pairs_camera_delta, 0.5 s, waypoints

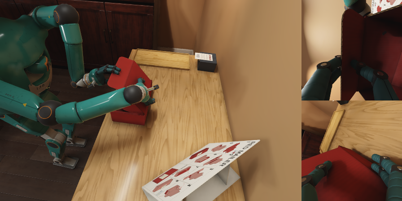R -18 -48 875, 21 -11 97, 38 93 2, 90, tips 0 -54 145, 12 53 147, -12 53 147. L -151 -124 794, 93 -12 -35, 33 69 65, 0, tips 0 6 143, 12 -9 147, -12 -9 147. Base. Camera 1499, 3 -68 -73

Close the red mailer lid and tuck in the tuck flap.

R: position x=+0 y=+0 z=+1 rotation rx=-0.2 ry=+0.0 rz=-0.2 grip=-1 thumb thumb_x=+0 thumb_y=+1 thumb_z=+0 index index_x=+0 index_y=+1 index_z=+0 middle middle_x=+0 middle_y=+0 middle_z=+0 | L: position x=+0 y=+24 z=+27 rotation rx=+0.6 ry=-4.5 rz=+3.7 thumb thumb_x=+0 thumb_y=-16 thumb_z=-8 index index_x=+0 index_y=+21 index_z=-11 middle middle_x=+0 middle_y=+22 middle_z=-11 | base forward=+0 left=+0 turn_left=+0.0
